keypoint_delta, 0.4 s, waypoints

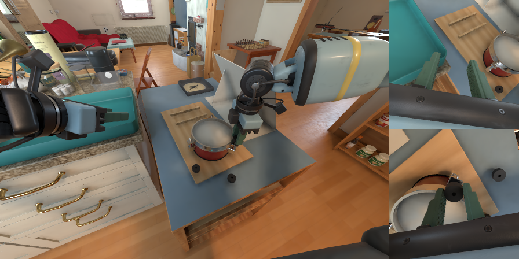R 149 336 310, 0 100 0, 8 0 -100, 28. L -206 206 272, 26 58 77, 95 0 -32, 43. Base. Head -8 44. Camera 456, 0 69 72, 100 0 0

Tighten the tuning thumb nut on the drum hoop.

R501501501509499510488499491 L500500500500500500500500500 B500500500
